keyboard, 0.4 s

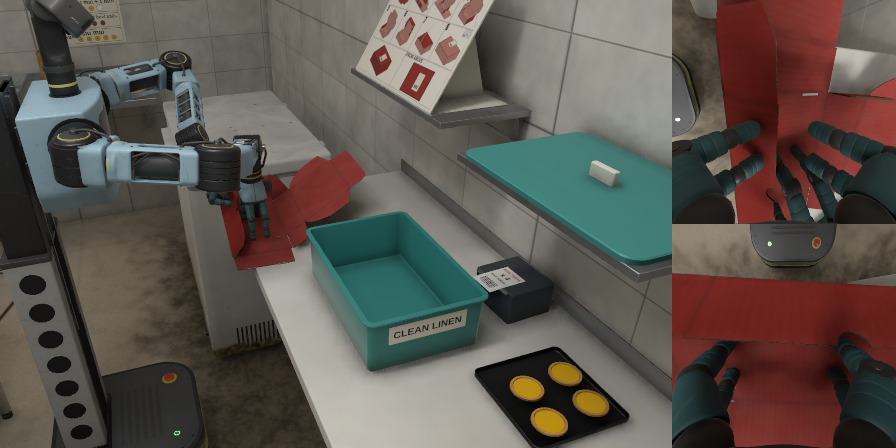R -231 738 1340, 0 100 0, -33 0 94, 102, tips 19 -59 131, 19 59 131, -19 59 131, -19 -59 131. L -289 710 1440, 44 88 15, 83 -47 30, 42, tips 19 29 113, 19 -29 113, -19 -28 112, -19 29 113. Base. Camera 1602, -1 48 87, 100 1 0

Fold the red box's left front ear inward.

R> x2 thumb -1 0 -1 middle 0 0 1 L> a35 r10 s12 x1 middle 0 -1 1
